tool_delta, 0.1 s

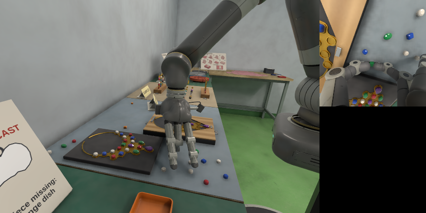R 60 328 524, 1 100 -8, 18 -9 -98, 7, tips 0 -19 158, 30 124 157, 0 11 160, -30 125 157. Base. Camera 1134, 2 33 94, 100 -5 0

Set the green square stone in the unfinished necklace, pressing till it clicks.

R500500500500500500493t500502499i500497503m500497498r500496503 B500500500
